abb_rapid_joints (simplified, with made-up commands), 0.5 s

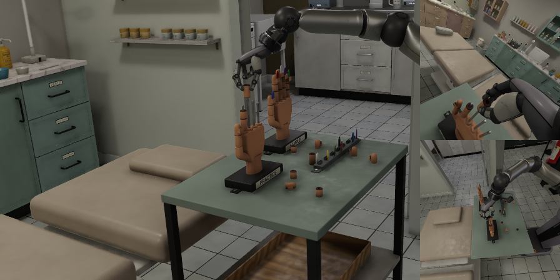R joints 119 31 76 76 -71 -56 36, 602 -10 1130, -7 32 -95, 97 25 1, 11, tips 13 28 104, 20 51 105, 5 53 104, -8 36 47. Torso joints 754. Base. Camera -180 1204 1468, 57 -76 -31, -81 -58 -8
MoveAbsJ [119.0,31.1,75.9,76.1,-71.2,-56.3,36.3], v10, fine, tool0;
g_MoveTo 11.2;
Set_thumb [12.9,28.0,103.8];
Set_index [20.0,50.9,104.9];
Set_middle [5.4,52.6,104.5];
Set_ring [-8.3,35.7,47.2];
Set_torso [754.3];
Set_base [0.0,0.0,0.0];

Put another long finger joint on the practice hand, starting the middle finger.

MoveAbsJ [114.2,33.6,72.6,83.4,-78.9,-48.6,41.7], v150, fine, tool0;
g_MoveTo 0.0;
Set_thumb [13.8,38.5,100.5];
Set_index [19.1,45.7,103.3];
Set_middle [5.1,47.7,102.7];
Set_ring [-8.3,35.7,47.1];
Set_torso [755.3];
Set_base [-0.1,0.0,0.0];
